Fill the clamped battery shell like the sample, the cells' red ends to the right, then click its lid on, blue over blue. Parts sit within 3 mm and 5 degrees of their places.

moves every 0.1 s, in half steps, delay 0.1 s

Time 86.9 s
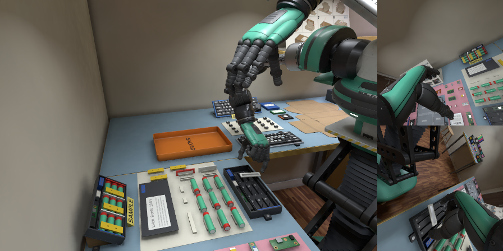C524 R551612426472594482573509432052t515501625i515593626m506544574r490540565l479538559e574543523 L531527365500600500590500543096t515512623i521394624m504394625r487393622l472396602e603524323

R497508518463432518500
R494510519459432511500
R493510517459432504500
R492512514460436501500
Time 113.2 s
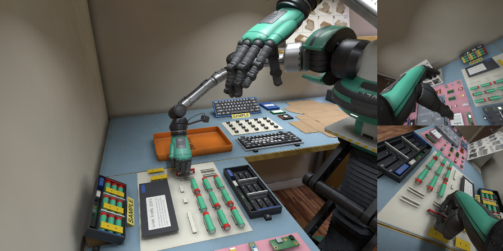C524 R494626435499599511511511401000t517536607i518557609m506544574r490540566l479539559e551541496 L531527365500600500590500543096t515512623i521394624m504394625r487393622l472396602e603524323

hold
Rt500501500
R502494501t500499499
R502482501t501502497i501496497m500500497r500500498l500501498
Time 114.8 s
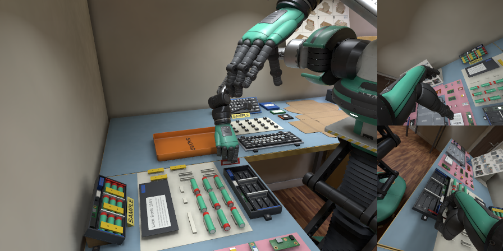C524 R538616435505600506512506401000t517536606i519551607m506544564r490541557l478541552e570534521 L531527365500600500590500543096t515512623i521394624m504394625r487393622l472396602e603524323

R519508499
R506504500501500498500r500501499
hold
hold
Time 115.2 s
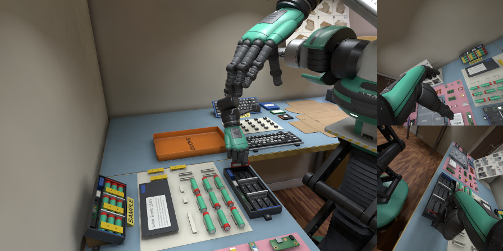C524 R544618435506600505512505401000t517536606i519551607m506545563r490542557l478542551e572534522 L531527365500600500590500543096t515512623i521394624m504394625r487393622l472396602e603524323

hold
hold
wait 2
R501500498508500502500
R499500498515498505500
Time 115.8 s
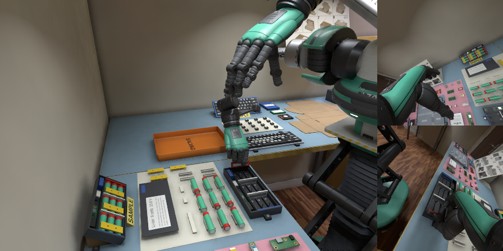C524 R544619435507600506511505401000t517536606i519551607m506545563r490543556l478542551e572534522 L531527365500600500590500543096t515512623i521394624m504394625r487393622l472396602e603524323

R499500496524498505500
R499500496527498506500
R501502496529498507500
R499502496529498507500e465496464
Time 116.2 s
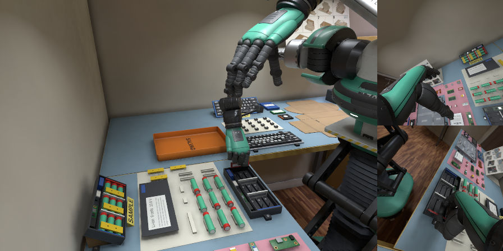C524 R544619435503597522513522403000t517536606i519551608m506545563r490543556l478542551e568535519 L531527365500600500590500543096t515512623i521394624m504394625r487393622l472396602e603524323

R501502496525498506500
R499500498522498504500
hold
hold
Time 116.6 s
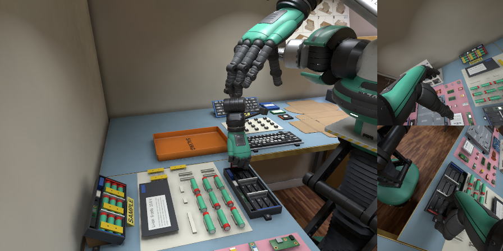C524 R544619435500592538513538408000t517536606i519551608m506545563r490543556l478542551e562534513 L531527365500600500590500543096t515512623i521394624m504394625r487393622l472396602e603524323

hold
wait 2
R502500499502500501500
hold
hold
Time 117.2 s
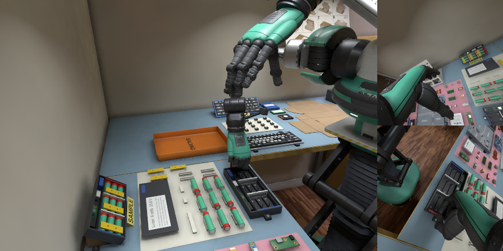C524 R544619435500592539513539409000t517536606i519551608m506545563r490543556l478542551e561534512 L531527365500600500590500543096t515512623i521394624m504394625r487393622l472396602e603524323

hold
hold
R499500502498498499500
R499504502
R500506500
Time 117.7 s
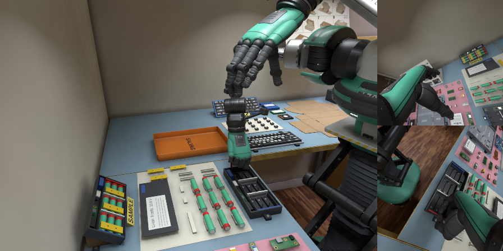C524 R544619435499592539514539409000t517536606i519551608m506545563r490543556l478542551e561534512 L531527365500600500590500543096t515512623i521394624m504394625r487393622l472396602e603524323

R502508501
R504510501
R503510503
R501510502
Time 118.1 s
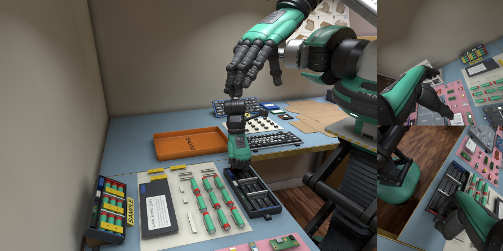C524 R544621435499592539514539409000t517537606i519551608m506545563r490543556l478542551e561535512 L531527365500600500590500543096t515512623i521394624m504394625r487393622l472396602e603524323

R500510500
R500510500
R500508500
R502506501i501497499
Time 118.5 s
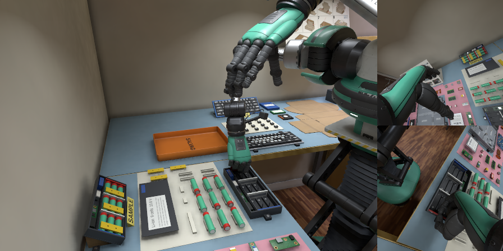C524 R544623435499592539514539409000t517536606i519551608m506545563r490543556l478542551e561535511 L531527365500600500590500543096t515512623i521394624m504394625r487393622l472396602e603524323

R502504501
hold
hold
hold
Rt500503498i500498499
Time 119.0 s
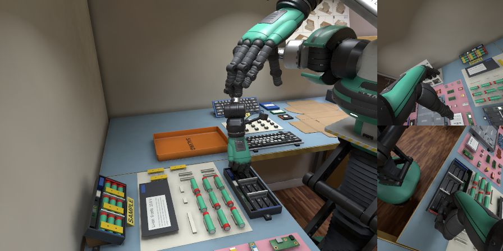C524 R544624435499592539514539409000t517537607i520551608m506545563r490543556l478542551e560536511 L531527365500600500590500543096t515512623i521394624m504394625r487393622l472396602e603524323

R500498500t500499500i500499500
R500496500i500501500
R500494500t500498500i500502500
R500490500t500497500i500504500m500500501r500500501
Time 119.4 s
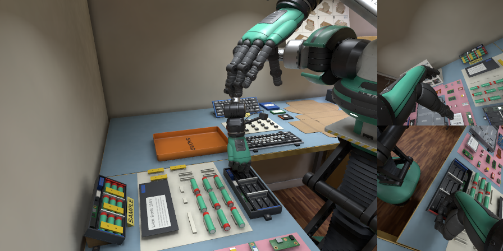C524 R544624435499592539514539409000t517536606i520551608m506545563r490543556l478542551e560536511 L531527365500600500590500543096t515512623i521394624m504394625r487393622l472396602e603524323

R500484500498500499500t500495500i499509500m500499505r500498503l501498503
R498476499492500500500t500497500m500498507r500498506l500498505
R496470501484500499500t500499500i498505500m500499507r500499504l500499504
R493466502467498499500t500501500m500500506r500500502l500500502
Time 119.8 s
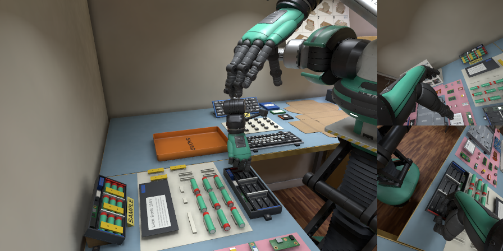C524 R544620435499594535514535407005t517532606i519560608m506543569r490541560l478540555e562535513 L531527365500600500590500543096t515512623i521394624m504394625r487393622l472396602e603524323

R491468503456498500500r500500502l500500502
R491476503458500500500
R493484502471502500500m500500501r500500502
R498492501485500500500r500500502l501500502
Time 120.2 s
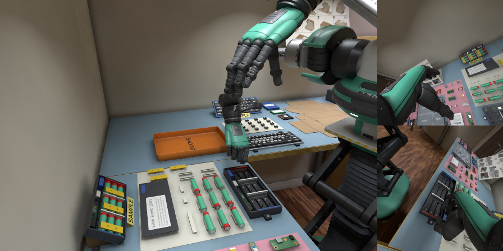C524 R542615435499600510514510402004t517533606i518561608m506544573r490541563l478539557e571534522 L531527365500600500590500543096t515512623i521394624m504394625r487393622l472396602e603524323

Rr500500502
Rr500500502
Rl500500501
hold
Rt500499501i500501502m500500501
Rt501494507i498510511m499501510
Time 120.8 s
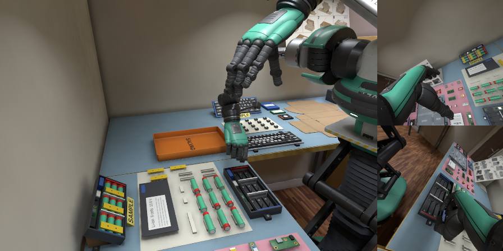C524 R542614435499600506514506401004t517533606i518561608m506543574r490541566l478539559e573533523 L531527365500600500590500543096t515512623i521394624m504394625r487393622l472396602e603524323

Rt501480517i499525517m498514535
Rt499463516i502537513m498542547
Rt499467510i506532505m500554539
Rt498475500i506518499m501544516
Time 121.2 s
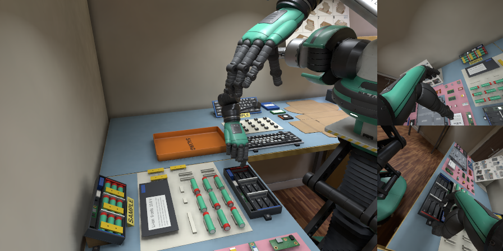C524 R542614435499600506514506401061t517505625i518594626m504568618r490541566l478539559e573533523 L531527365500600500590500543096t515512623i521394624m504394625r487393622l472396602e603524323

Rt498489498i505507499m502525502
Rm501512499
Ri501501500
hold
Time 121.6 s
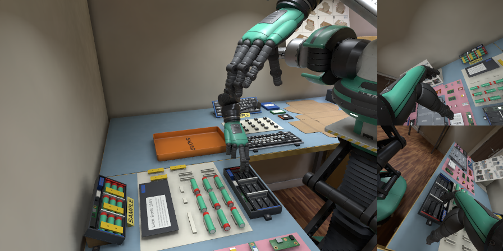C524 R542614435499600506514506401096t515488623i524606624m506605625r490541566l478539559e573533523 L531527365500600500590500543096t515512623i521394624m504394625r487393622l472396602e603524323

R499500498500504500500t500505501i500492501m500493500
R497500491499508502500t500511501i500488501m500488500
R487500473499520504500t500513501i500488500m500488500
R474502448500536506500t500513500i500489500m500488500
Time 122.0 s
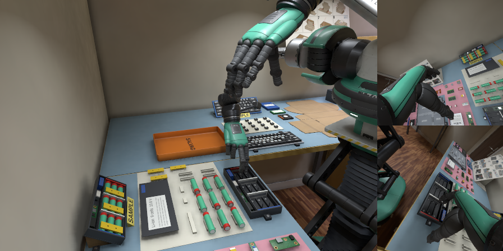C524 R541614434499600506512506401090t515493624i524598626m506599625r490541566l478539559e573533523 L531527365500600500590500543096t515512623i521394624m504394625r487393622l472396602e603524323

R463502428500550508500t500512500i500488500m500488500
R460502417498558512500t500512500i500487500m500488500
R459502413498562512500t500513500i500488500m500488500
R455502407500566513500t500511500i500488500m500488500
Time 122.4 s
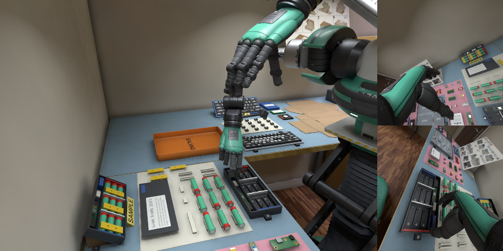C524 R535615422496600507481506402059t515509624i524582625m506584625r490541566l478539559e565535516 L531527365500600500590500543096t515512623i521394624m504394625r487393622l472396602e603524323

R448500401501570511500t500510500i500489500m500488500
R445500396496574505500t500509500i500495500m500495500
R445500396493574502500t500503500i500496500m500495500
R445502398490574497500t500503500e459534377
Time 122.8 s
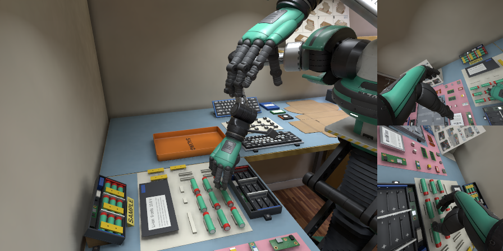C524 R524615403494599510438504422032t515522625i524569625m506570626r490541566l478539559e552541498 L531527365500600500590500543096t515512623i521394624m504394625r487393622l472396602e603524323

R446502402488574497500t500502499m500498499e471530374
R450504410488568498500t500507498i499496499m500496498r500500498l501500498e483528380
R458508423490558499500t500501500i500499500m500499500r500499500l501500500e496526394
R474516448494540500500t500504500i500498500m500498500r500500499l501500500
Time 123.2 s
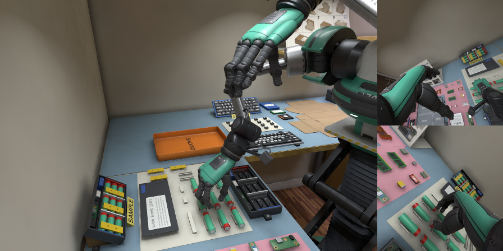C524 R512616381500600503406501465023t515528623i523566625m506566624r490541565l479539558e546549469 L531527365500600500590500543096t515512623i521394624m504394625r487393622l472396602e603524323

R485518473498524501500t500505499i500497499m500497499r500500497l500500498
R494516492t500499500i500501500m500501500r500500501l500500501
R496508499
Rr500500502l500500502
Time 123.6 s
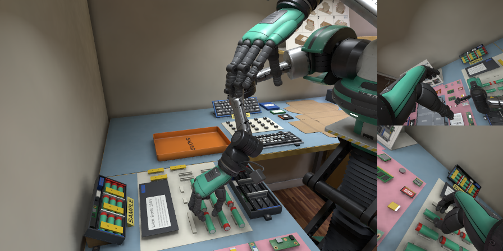C524 R509620375500600501402501480020t515530623i523565625m506565624r490540564l479539558e546551463 L531527365500600500590500543096t515512623i521394624m504394625r487393622l472396602e603524323

Rt500498501r500500501
R502500501i500501500
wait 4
R500502500
R500508500
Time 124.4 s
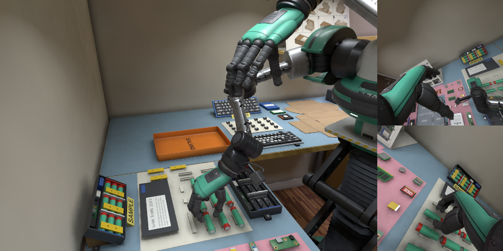C524 R509620375500600501402501480026t515526624i524567625m506567625r490540566l479539560e547552463 L531527365500600500590500543096t515512623i521394624m504394625r487393622l472396602e603524323

R500518500
R502524501
R502520501
R500514500
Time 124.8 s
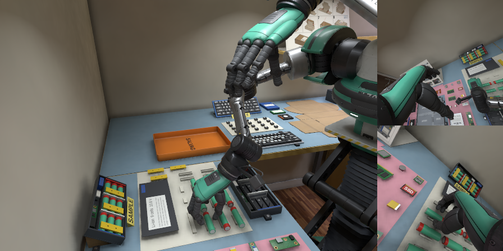C524 R510624375500600501402501480026t515526624i524567625m506567625r490540566l479539560e547553462 L531527365500600500590500543096t515512623i521394624m504394625r487393622l472396602e603524323

hold
hold
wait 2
Rt500503500i500498500m500498500
Rt500506500i500496500m500496500
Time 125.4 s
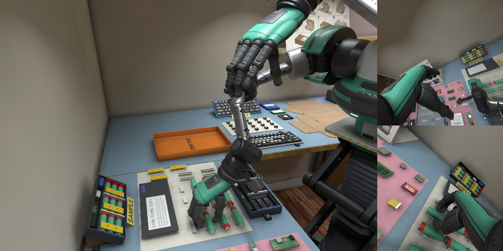C524 R509625375500600501402501480026t515526624i524567625m506567625r490540566l479539560e547554462 L531527365500600500590500543096t515512623i521394624m504394625r487393622l472396602e603524323

Rt500501500i500496500
Ri500495500m500496500
R500500500i500495500m500496500
Ri500495500m500496500
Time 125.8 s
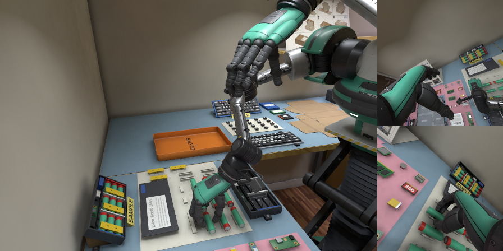C524 R510625375500600501402501480020t515528625i524563625m506563625r490540566l479539560e547554462 L531527365500600500590500543096t515512623i521394624m504394625r487393622l472396602e603524323

Ri500499500m500496501
Rt500505499i500499500m500500499
Rt501510498i499498499m500499499r500500498l500500498
Rt501509498i499497499m500498498r500500497
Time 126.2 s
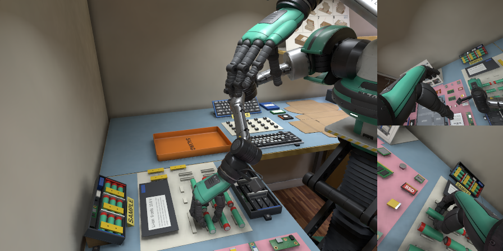C524 R509625375500600501402500480017t515529624i524560626m506561625r490540566l479539559e547554462 L531527365500600500590500543096t515512623i521394624m504394625r487393622l472396602e603524323

Ri499496499m500496499l501500497
R500490500i500495499r500500497
R502480501l500501498
R506462502501500498500t500507498r500501498l500501498
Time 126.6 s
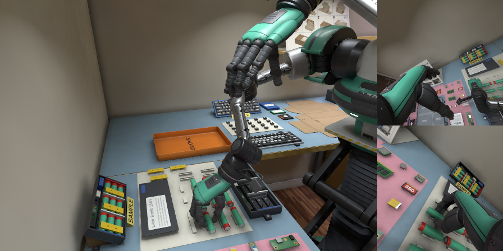C524 R510624375500600501402501480014t515531624i523560626m506560625r490540563l479539557e547554462 L531527365500600500590500543096t515512623i521394624m504394625r487393622l472396602e603524323

R517454507502500494500t501509498i499495498m500496498r500501498e490476512
R541458516503500488500t501510498i499494498m500495498r500501498l500501498e492476519
R569472527508502481500t501511497r500501498l500501498e495486524
R593480538511502476500t501513497i499494498m500494498r500501498l500501498e498492527
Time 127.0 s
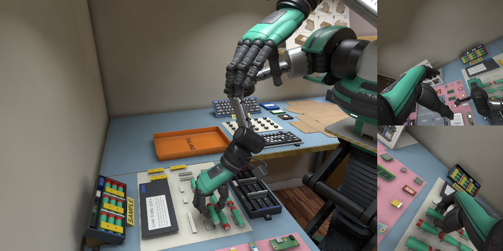C524 R514617377504600502402505480014t515531624i524559625m506560625r490541560l479541554e546550465 L531527365501600500590500543096t515512623i521394624m504394625r487393622l472396602e603524323

R608484545512502472500e500496529
R612482544511500470500i499493498r499501498l500500498e502496528
R612486546513500470500e503502526
R608492543513500470500e503506520
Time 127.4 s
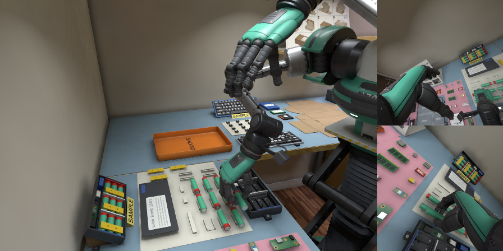C524 R534613385522597509404523482013t515531625i524559625m507560625r490542558l478542552e546549471 L531527365500600500590500543096t515512623i521394624m504394625r487393622l472396602e603524323

R599502540512502472500t501513496r500501499e504510516
R571518529508502479500e505514510
R543532517506500487500e505516504
R521534508
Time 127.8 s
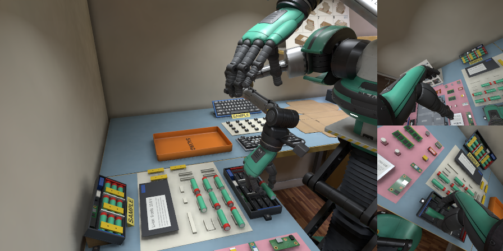C524 R554613393538591515410540485013t515531624i524559626m507560625r490543557l478541551e547550474 L531527365500600500590500543096t515512623i521394624m504394625r487393622l472396602e603524323

R508522502501500496500
R500510500
hold
hold
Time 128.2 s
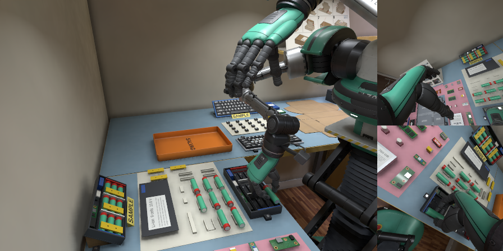C524 R557618394541590516411543485013t515531624i524559626m507560625r490543557l478541551e547553474 L531527365500600500590500543096t515512623i521394624m504394625r487393622l472396602e603524323

hold
hold
Rt502513496m499493497r500500499
hold
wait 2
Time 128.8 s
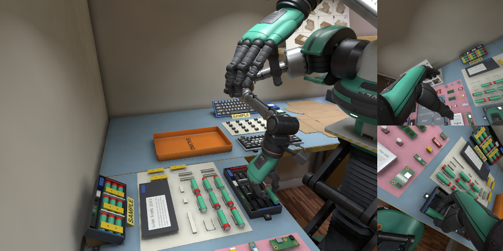C524 R557618394541590516411543485013t515531624i524559626m506559625r490543556l478541551e547553474 L531527365500600500590500543096t515512623i521394624m504394625r487393622l472396602e603524323

R500500500501504502500
R500502500503504503500
R500506500504504501500
R500508500502502501500
